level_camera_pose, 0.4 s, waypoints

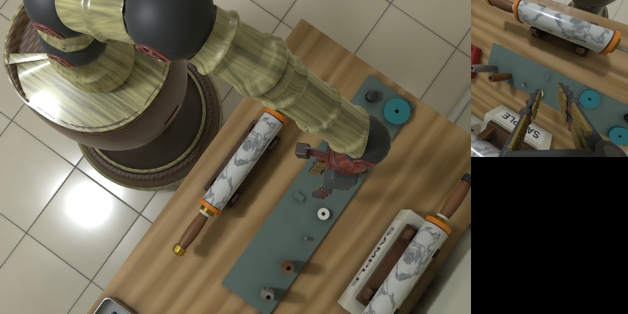R 172 1220 60, -14 97 -19, 15 21 97, 37. Base. Camera 1352, -1 100 9, 100 1 0
R543805265486597481515521597037 B500500500

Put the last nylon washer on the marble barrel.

R546808251516598488544504590037
